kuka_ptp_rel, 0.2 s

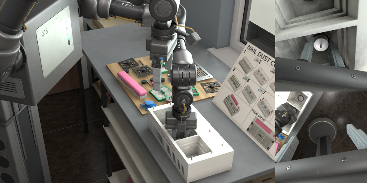R joints 148 -1 -146 97 -28 53 -173, 518 -99 434, 0 0 -100, 0 -100 0, 110. L joints 86 8 -118 80 -61 0 88, 537 102 40, 0 0 -100, 97 25 0, 30. Torso joints 765. Base. Camera 752 -1014 988, -27 80 -54, 95 31 -1

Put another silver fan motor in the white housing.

L: PTP_REL {A1 -0.16, A2 -0.09, A3 -0.04, A4 -0.18, A5 0.07, A6 -0.07, A7 -0.06}
L: GRIP(1.4)
